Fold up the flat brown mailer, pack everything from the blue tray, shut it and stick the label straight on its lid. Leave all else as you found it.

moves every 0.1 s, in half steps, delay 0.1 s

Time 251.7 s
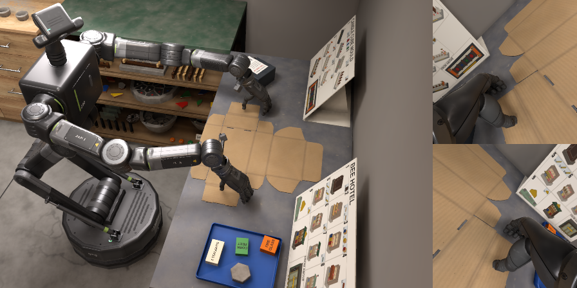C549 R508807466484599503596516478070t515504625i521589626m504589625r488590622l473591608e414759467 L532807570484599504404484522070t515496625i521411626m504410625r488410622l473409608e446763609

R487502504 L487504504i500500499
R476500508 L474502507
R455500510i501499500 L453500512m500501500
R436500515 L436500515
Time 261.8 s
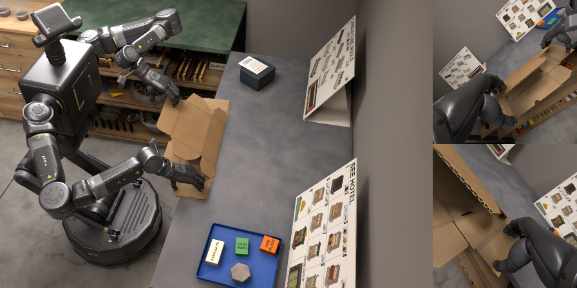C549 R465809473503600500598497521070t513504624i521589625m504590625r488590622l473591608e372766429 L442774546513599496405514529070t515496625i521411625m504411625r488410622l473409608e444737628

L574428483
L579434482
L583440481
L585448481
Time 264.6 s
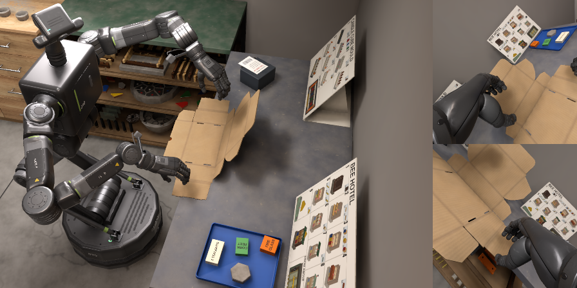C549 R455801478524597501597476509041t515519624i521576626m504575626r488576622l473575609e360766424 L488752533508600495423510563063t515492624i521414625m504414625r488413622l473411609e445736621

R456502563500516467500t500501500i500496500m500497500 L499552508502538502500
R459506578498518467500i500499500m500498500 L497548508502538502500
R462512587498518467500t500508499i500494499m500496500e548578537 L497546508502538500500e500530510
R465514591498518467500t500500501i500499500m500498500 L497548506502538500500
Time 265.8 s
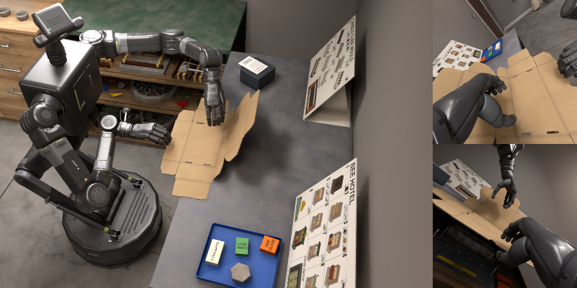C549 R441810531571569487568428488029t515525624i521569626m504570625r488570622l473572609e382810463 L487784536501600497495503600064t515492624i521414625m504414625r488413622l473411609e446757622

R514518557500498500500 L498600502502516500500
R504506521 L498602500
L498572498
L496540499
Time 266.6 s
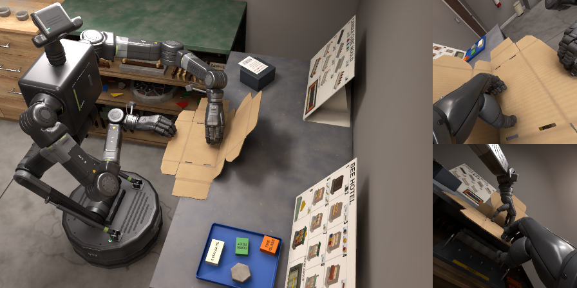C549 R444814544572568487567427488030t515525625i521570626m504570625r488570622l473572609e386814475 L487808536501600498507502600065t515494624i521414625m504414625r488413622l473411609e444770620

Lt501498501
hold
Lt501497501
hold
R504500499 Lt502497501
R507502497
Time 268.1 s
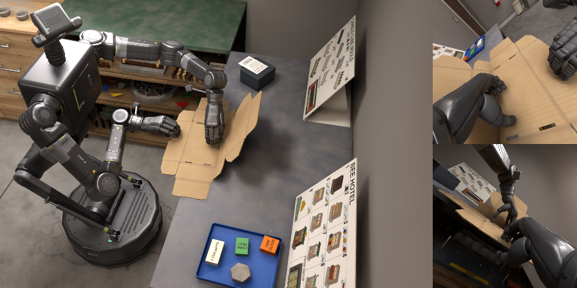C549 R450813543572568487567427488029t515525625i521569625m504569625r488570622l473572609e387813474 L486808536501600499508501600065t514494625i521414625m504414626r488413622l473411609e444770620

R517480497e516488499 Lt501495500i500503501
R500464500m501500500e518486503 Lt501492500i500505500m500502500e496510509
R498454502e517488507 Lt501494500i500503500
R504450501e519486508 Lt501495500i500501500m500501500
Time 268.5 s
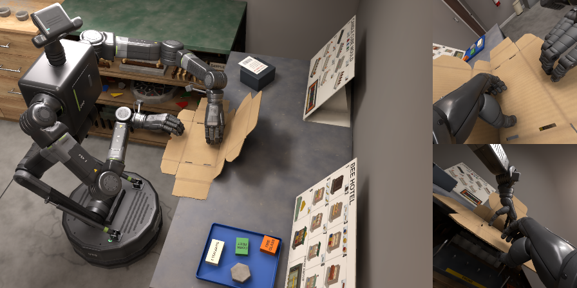C549 R452808542572568487567427488031t515523625i521569626m504569625r488570622l473572609e390811474 L487808536501600499508501600064t515494624i521416625m504414625r488413622l473411609e445770620

R511452498498500498500e521484506 Lt501496500
R517452497499500496500e521482506 Li500498500m500501500
R523456496t500505499e520482504 Lt500497501
R529458495501500496500t500508498e520480502
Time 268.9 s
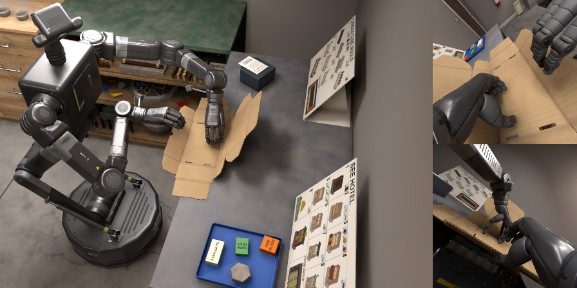C549 R455799542573567486566426489037t515518625i521569626m504569625r488570622l473572609e394808475 L487809536501600499508501600064t515494624i521417625m504413625r488413622l473411609e445769620

R536466492t500511498e518480499
R542472491501500496500t500513498e517482497 Lt501498500i500499500
R544480492499500496500t500514498e513482496
R547488490t501516497e511484496
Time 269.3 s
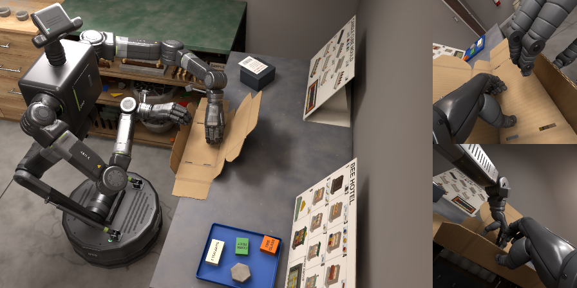C549 R462793541575565487564424489037t514517625i521569626m504569625r488570622l473572609e397804475 L487809536501600499507501600064t514494624i521416625m504414625r488413622l473411609e445769620

R549498489t501516497e507486495
R549508489t501514497e505492495
R548516491t501511498e503494496
R547524490t501507499e500498498
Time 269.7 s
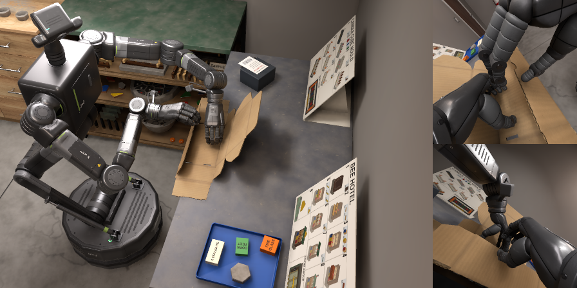C549 R472792539575565486564424489025t515529623i521569626m504569625r488570622l473572609e399801474 L487809536501600499507501600064t514494623i521416625m504414625r488413622l473411609e445769620

R530518493t501503500e500500498
R513510494t501500501e500500498
Rt500497502
R505508497t500495502m499502501
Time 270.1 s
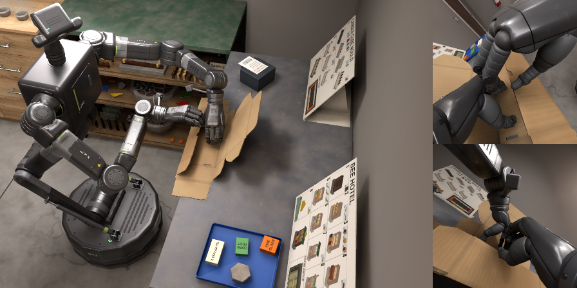C549 R476794538576564486563423489021t516533623i521569626m505568625r488570622l473572609e400801474 L487809536500600499507501600064t515494623i521415625m504414625r488413622l473411609e445769620

R486498501t500494501
R462490505t500493501
R447488511t500492501
R443496510t500493501e493510505
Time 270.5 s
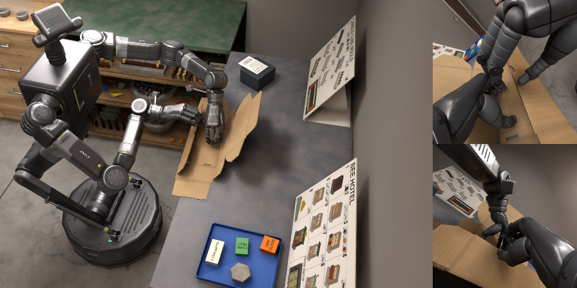C549 R469792539575564486563423489027t516527624i521569626m504570626r488570622l473572609e399802474 L487809536501600499507501600064t515494623i521415625m504414625r488413622l473411609e445769620

R446506508502500502500m500499500e493510505
R451516503501502504500t499495501i500501500m500501500r500502500l500501500e487514502
R456518476502500513500t499492500i500505500m500505500r500505500l500505500e477512480
R462514440503500517500t500496500e467504447
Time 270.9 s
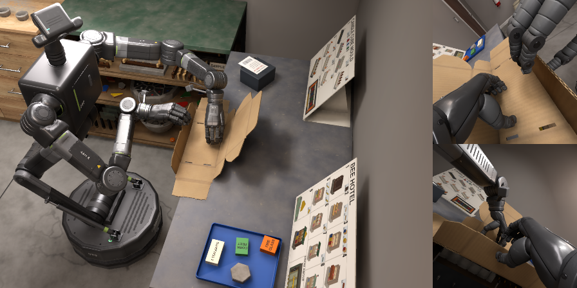C549 R460794540574566486565425488033t515521625i521570626m504570626r488571622l473573609e397804475 L487809536501600499507501600064t515494623i521415625m504414625r488413622l473411609e445769620

R468514419502500521500l500503500e458494427
R475512412504500523500t500501500e455486423
R486510410504500525500e454478420
R494510409504500525500e454472420
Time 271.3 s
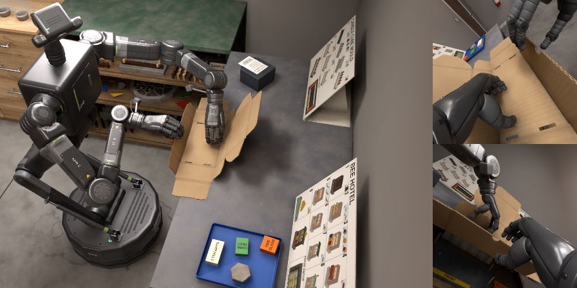C549 R453797523563577489576436487041t515518625i521574626m503575626r488575622l473577609e389803461 L487809536501600499507501600064t515494623i521415625m504414625r488413622l473411609e445769620

R499510406504502525500e449464422
R499510406506502523500e447460425
R499508408506500523500e442454428
R500508413504500523500e444452437
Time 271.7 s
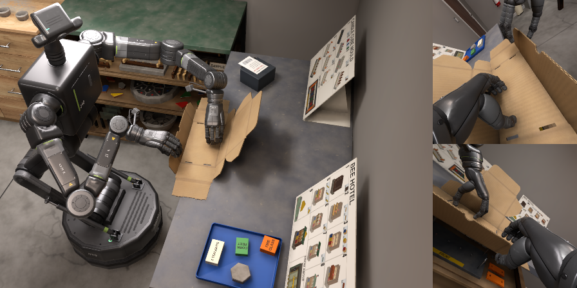C549 R451800504548587491586451484041t515519625i521574626m503575626r488575622l473577609e378796445 L487809536501600499507501600064t515494623i521416625m504414625r488413622l473411609e445769620

R500504443501500516500
R502504476
R502502498
hold
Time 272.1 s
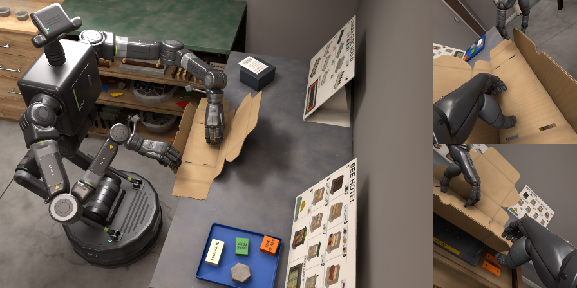C549 R451801494540591492590459484041t515519625i521574626m503575626r488575622l473577609e370789436 L487809536501600499507501600064t515495624i521416625m504414625r488413622l473411609e444769620

hold
hold
R502500502
R501500504
hold
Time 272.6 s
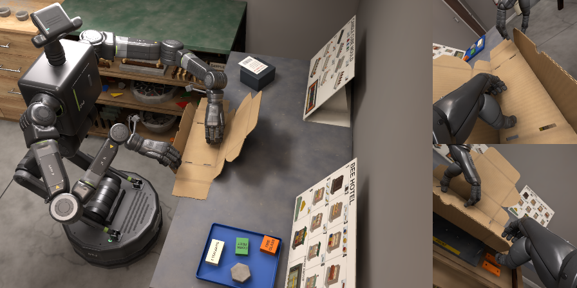C549 R450801494540591492590459484041t515519625i521574626m503575626r488575622l473577609e370789436 L487809536501600499507501600064t515494624i521416625m504414625r488413622l473411609e445769620

hold
hold
R515498495502492502500
R530494489501486504500
R541490485501488506500
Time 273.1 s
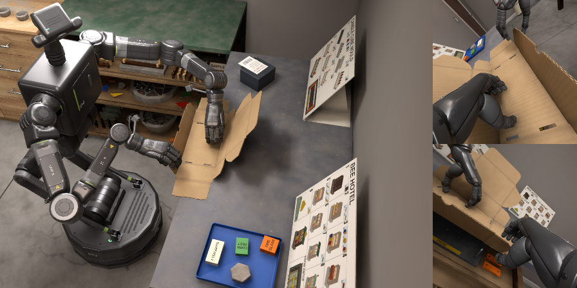C549 R451801494540592493590460486041t515519625i521574626m503575626r488575622l473577609e370789436 L487809536501600499507501600064t515494624i521416625m504414625r488413622l473411609e445769620

R547490488501496508500
R554494496502500511500
R560498505501500514500
R560500515501500516500t500502499
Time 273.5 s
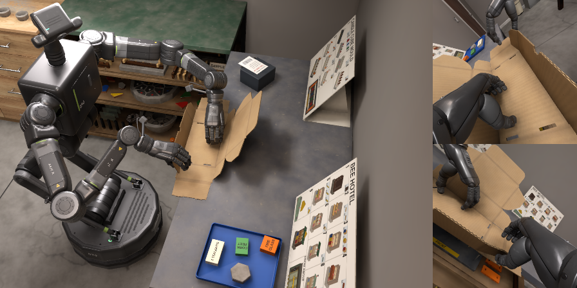C549 R460799492534594496593465490042t515517625i521574626m503575626r488575622l473577609e374786436 L487809536501600499507501600064t515494624i521416625m504414625r488413622l473411609e445769620

R556504527501500518500t501503499
R550508540502500523500
R542510548504500525500t502503500
R531512552503500527500t502503500e564486550
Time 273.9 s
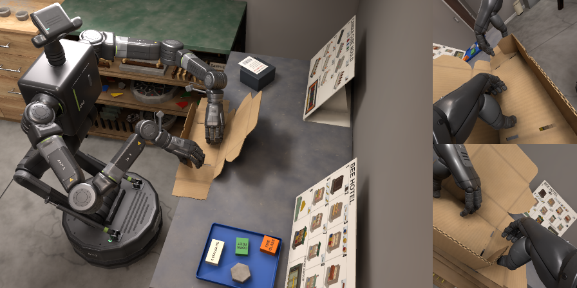C549 R472801498518598497598482490041t514518624i521574626m503575626r488575622l473577609e391784447 L487809536501600499507501600064t515494624i521416625m504414625r488413622l473411609e445769620

R519514554503500527500e556484549
R505514552501500527500
R494514546502502523500
R485516538503502519500
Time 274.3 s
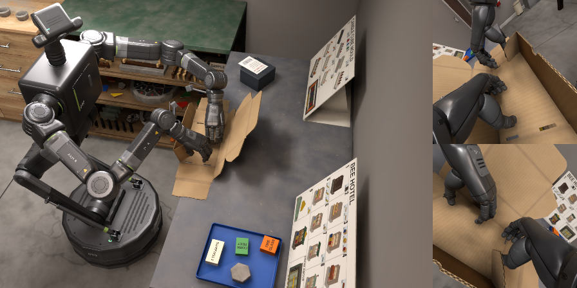C549 R474804508499600499599501490038t515521624i521574626m503575626r488575622l473577609e401782457 L487809536501600499507501600064t515494624i521416625m504414625r488413622l473411609e445769620

R480516531501500514500t501499500
R485510518500500510500
R496500501502500502500
R506482467510498490500t501498501
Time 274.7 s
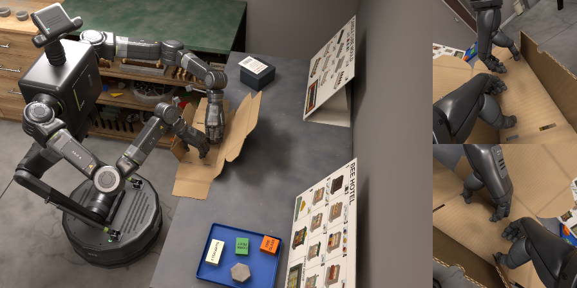C549 R470806514490599500599510489038t515521624i521574626m503575626r488575622l473577609e403782460 L487809536501600499507501600064t515494624i521416625m504414625r488413622l473411609e445769620

R512466433520496481500
R516460413527496476500
R521466410527494476500t500499500
R529480408527492476500t499500500
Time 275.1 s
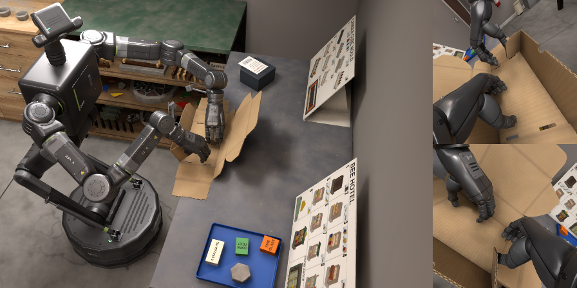C549 R473800503500599513600501492040t516519625i521574626m504575626r488575622l473577609e394783450 L487809536501600499507501600064t515494623i521415625m504414625r488413622l473411609e445769620

R538492405526492478500
R542498402528492479500
R547502411526492478500
R565512433524490478500
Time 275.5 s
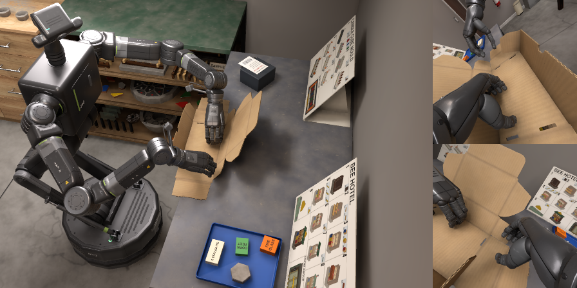C549 R480798484514594532599486497040t515519625i521574626m504575626r488575622l473577609e382786441 L487809536501600499507501600064t515494624i521416625m504414625r488413622l473411609e445769620

R576524465520492479500
R551532511512494488500
R512532547
R479516549498498500500e485512495
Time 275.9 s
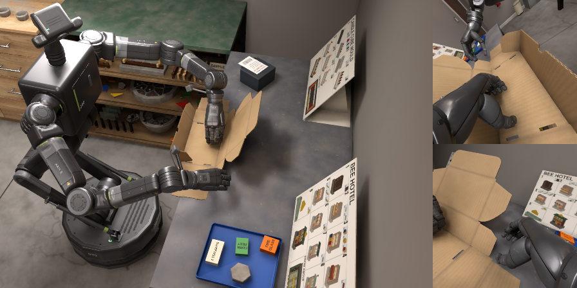C549 R493802477524585547596473500040t515519625i521574626m504575626r488575622l473577609e384791445 L487809535501600499507501600064t515495624i521416625m504415625r488413622l473411609e445769620

R462500530494498499500
R451490522490498500500
R448492529483496503500
R452492542477498504500
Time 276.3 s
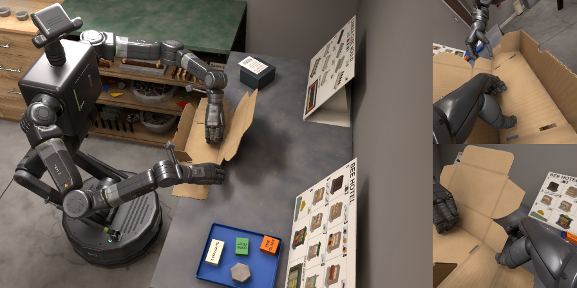C549 R486803483524587544596473502041t515519625i521576626m504575626r488575622l473577609e379791442 L487809535501600499507501600064t515495624i521416625m504415625r488413622l473411609e445769620

R460494552473500501500t500503500i500498500m500497500r500497500l500498500
R477498561472504499500t500506499i500496499m501498499r500494500l500494500
R490502563470506499500t501512498i500492499m501496499
R504504566470512499500t502521494i500487497m500494498
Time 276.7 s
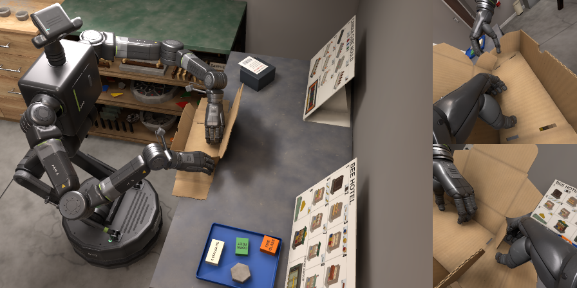C549 R478802492524593527596474506037t515522625i520575626m504573625r488572622l473575609e379790441 L487809535501600499507501600064t515495624i521416625m504415625r488413622l474411609e445769620

R514504559472518497500t503529490i500483496m500492498
R511502539482512497500m500492498
Rt500506499i500496500m500496500
R502500500t499490505i500503502m500500501
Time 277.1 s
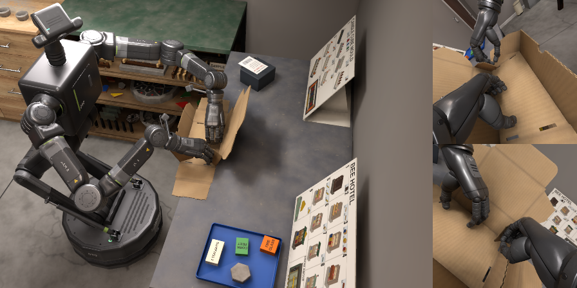C549 R479803502527596507596473502000t517548617i520559622m504565623r488569622l473571609e388792449 L487809536501600499507501600064t515494624i521416625m504414625r488413622l473411609e445769620

R502500500500500500500t498481506i500506502m500503502
Rt498483505i501506502
Rm500502501
Rt500495501i500503500m500502500
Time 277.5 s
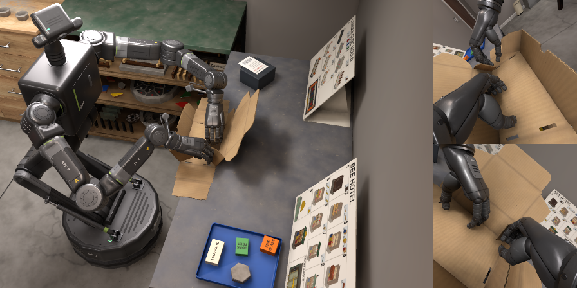C549 R479802502527596507596472502016t515534623i520563624m504566625r488569622l473571609e388792449 L487809536501600499507501600064t515494624i521416625m504414625r488413622l473411609e445769620

Rt500497500i500503500
R504502503498502500500t500497500m500501500
R513508519492508499500t500497501
R524514535487514496500i500501501l500499500
